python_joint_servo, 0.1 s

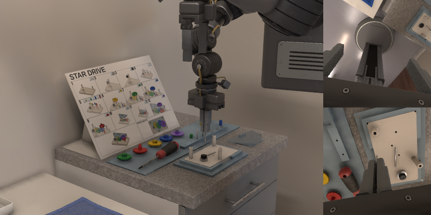R joints 80 43 -116 121 -65 -23 92, 379 -282 90, 0 0 -100, -96 29 0, 3. L joints 119 5 -86 133 -74 25 -137, 315 38 394, 0 0 -100, 0 -100 0, 110. Torso joints 925. Camera -27 1119 593, 35 -89 -29, -93 -37 0
right.servo_j([1.402, 0.743, -2.018, 2.117, -1.137, -0.394, 1.613])
right.gripper.move(0.003)
left.servo_j([2.069, 0.084, -1.504, 2.325, -1.287, 0.428, -2.391])
left.gripper.move(0.110)
torso.move(0.925)

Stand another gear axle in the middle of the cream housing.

right.servo_j([1.388, 0.655, -2.054, 2.212, -1.156, -0.463, 1.790])
right.gripper.move(0.000)
left.servo_j([2.073, 0.086, -1.502, 2.325, -1.287, 0.432, -2.392])
torso.move(0.924)
